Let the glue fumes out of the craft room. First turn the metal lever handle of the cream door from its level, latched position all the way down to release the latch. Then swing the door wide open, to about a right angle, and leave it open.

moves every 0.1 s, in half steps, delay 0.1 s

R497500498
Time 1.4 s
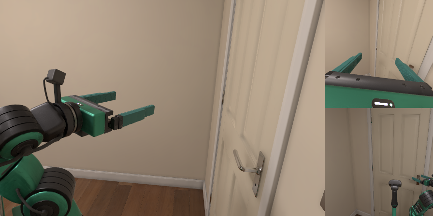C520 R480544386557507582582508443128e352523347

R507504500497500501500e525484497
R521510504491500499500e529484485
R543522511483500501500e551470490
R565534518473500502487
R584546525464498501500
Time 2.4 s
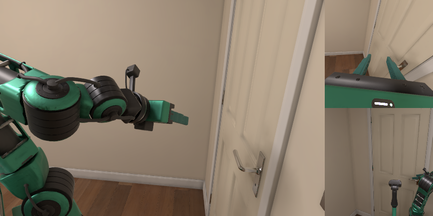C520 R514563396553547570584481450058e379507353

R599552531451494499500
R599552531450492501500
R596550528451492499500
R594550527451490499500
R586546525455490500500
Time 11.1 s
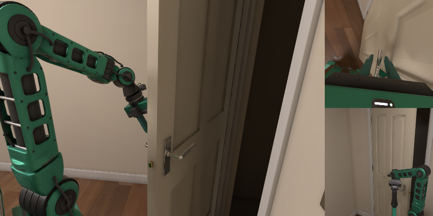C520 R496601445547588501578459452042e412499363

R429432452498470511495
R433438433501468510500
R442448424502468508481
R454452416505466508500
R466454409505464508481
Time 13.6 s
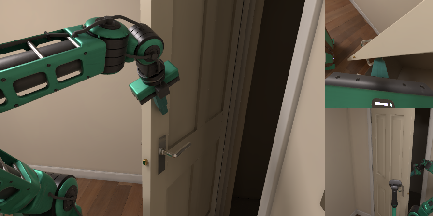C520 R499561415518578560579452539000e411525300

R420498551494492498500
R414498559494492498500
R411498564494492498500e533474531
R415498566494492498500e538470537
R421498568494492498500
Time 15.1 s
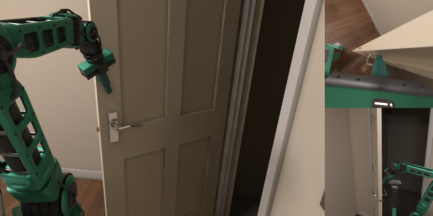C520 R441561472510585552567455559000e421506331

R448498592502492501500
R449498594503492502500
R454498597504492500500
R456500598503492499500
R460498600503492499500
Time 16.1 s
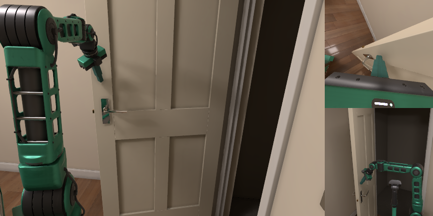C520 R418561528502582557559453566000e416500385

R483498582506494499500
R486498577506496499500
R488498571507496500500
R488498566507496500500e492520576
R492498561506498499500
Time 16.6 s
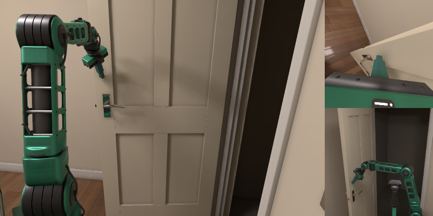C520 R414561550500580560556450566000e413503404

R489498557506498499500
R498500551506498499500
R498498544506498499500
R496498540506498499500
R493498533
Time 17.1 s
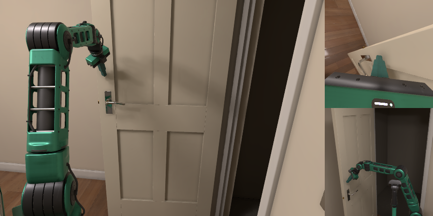C520 R414561563500577563554447565000e412507414

R496498528504498498500
R499498521
R497498515503500499500
R497498508
R497496501
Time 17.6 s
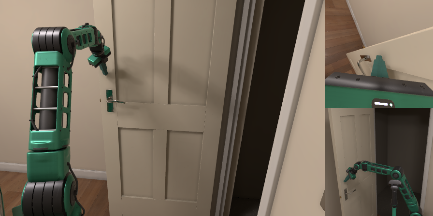C520 R413561571500576565553445565000e411509420

hold
R497498498
R498498496
R496496481
R494492461500500500521
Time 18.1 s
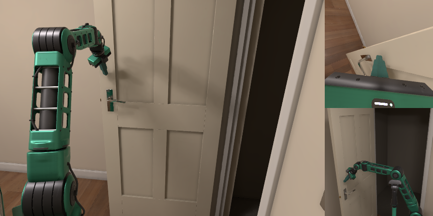C520 R413561571500576565553445564000e411509418

R492484438
R491480421500500500540
R492474409500500500540
R495474409500500500540
R493474415498500499540
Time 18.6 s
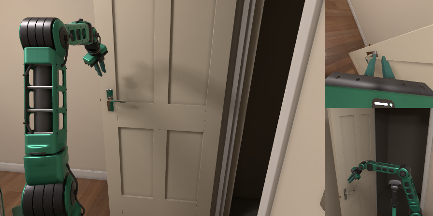C520 R412556552499575566553444564046e413502398

R493474419498500499540
R492480438498500499540
R497484457500500500540
R497494479498500499514
hold
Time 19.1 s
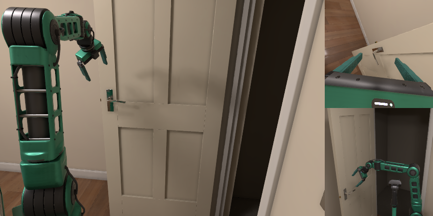C520 R411551536499575566553444564126e416499384

hold
hold
hold
hold
hold
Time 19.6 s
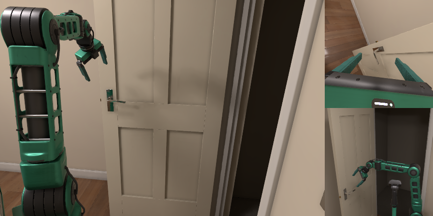C520 R412551535500576565552444565128e416499384

hold
hold
hold
hold
hold
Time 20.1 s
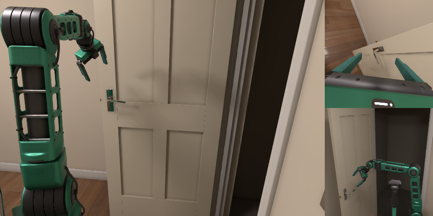C520 R412551535500576565552444565128e416499384

done
